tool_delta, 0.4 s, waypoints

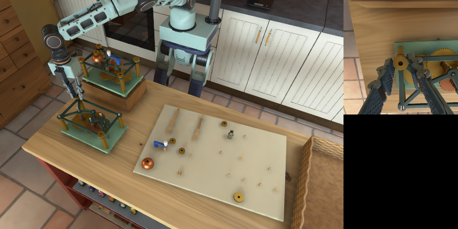R -405 745 721, 0 100 0, 97 0 -23, 28. Base. Camera 1703, 1 77 63, 100 -1 0

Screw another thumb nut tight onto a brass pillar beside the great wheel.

R499502500500500422510
